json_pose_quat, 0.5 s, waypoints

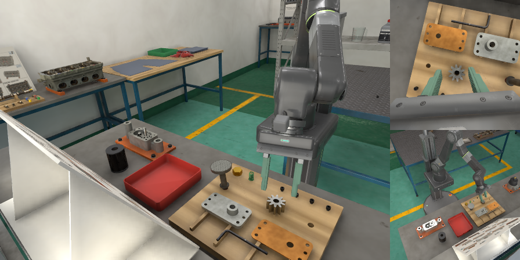R 622 169 81, 40 12 -91, 29 -96 0, 52. Base. Camera 1056 329 465, -65 -60 -46, -65 76 -7
{"arm": {"position": [0.622, 0.169, 0.081], "rotation": [0.029, -0.967, -0.144, -0.210], "gripper": 0.052}, "base": [0.000, 0.000, 0.000]}

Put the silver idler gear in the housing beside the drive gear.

{"arm": {"position": [0.623, 0.166, 0.048], "rotation": [0.032, -0.965, -0.149, -0.213]}}
